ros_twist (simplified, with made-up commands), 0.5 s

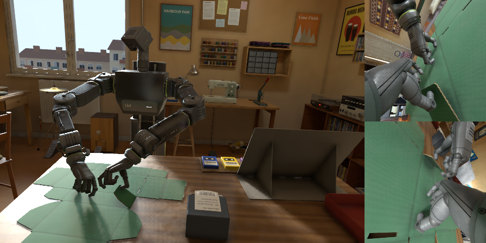R 673 -55 2, 23 -9 -97, 41 91 1, 30, tips 13 10 91, 13 68 91, 5 37 62, -9 33 55, -18 33 50. L 684 55 41, 36 0 -93, -33 93 -13, 31, tips 13 -9 91, 13 -69 91, 5 -37 62, -8 -34 55, -18 -33 50. Base. Camera 1424 346 494, -96 -8 -25, -10 99 6

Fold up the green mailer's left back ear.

right_twist: {linear: {x: 0.000, y: 0.000, z: 0.000}, angular: {x: 0.00, y: 0.00, z: 0.00}}
right_gripper: {position: 0.033}
right_thumb: {thumb_x: 0.000, thumb_y: 0.000, thumb_z: 0.000}
right_index: {index_x: 0.002, index_y: 0.002, index_z: -0.001}
right_middle: {middle_x: 0.000, middle_y: 0.000, middle_z: 0.000}
right_ring: {ring_x: 0.000, ring_y: 0.000, ring_z: 0.000}
right_little: {little_x: 0.000, little_y: 0.000, little_z: 0.000}
left_twist: {linear: {x: 0.001, y: 0.028, z: 0.029}, angular: {x: 0.02, y: 0.00, z: 0.00}}
left_gripper: {position: 0.031}
left_thumb: {thumb_x: 0.000, thumb_y: 0.000, thumb_z: 0.000}
left_index: {index_x: 0.000, index_y: 0.000, index_z: 0.000}
left_middle: {middle_x: 0.000, middle_y: 0.000, middle_z: 0.000}
left_ring: {ring_x: 0.000, ring_y: 0.000, ring_z: 0.000}
left_little: {little_x: 0.000, little_y: 0.000, little_z: 0.000}
cmd_vel: {linear: {x: 0.000, y: 0.000}, angular: {z: 0.000}}
